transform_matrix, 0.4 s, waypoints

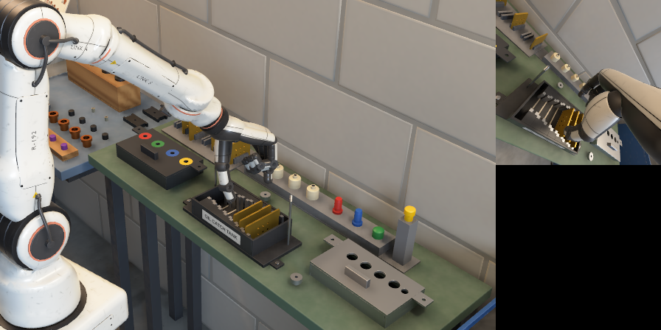R 565 -122 112, -5 -24 -97, 98 -21 0, 60, tips 22 12 177, 22 124 178, 9 62 105, -14 57 93, -30 56 84. Base. Camera -578 -896 1059, 69 47 -54, 57 -82 2
matrix: 0.209 0.977 -0.052 0.565 0.948 -0.215 -0.236 -0.122 -0.242 0.000 -0.970 0.112; gripper: 0.060; thumb: 0.022 0.012 0.177; index: 0.022 0.124 0.178; middle: 0.009 0.062 0.105; ring: -0.014 0.057 0.093; little: -0.030 0.056 0.084
base: 0.000 0.000 0.000

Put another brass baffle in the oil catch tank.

matrix: 0.209 0.976 -0.058 0.647 0.941 -0.217 -0.258 -0.076 -0.265 -0.001 -0.964 0.112; thumb: 0.022 0.011 0.177; index: 0.021 0.122 0.178; middle: 0.009 0.062 0.106; ring: -0.015 0.057 0.094; little: -0.029 0.056 0.085
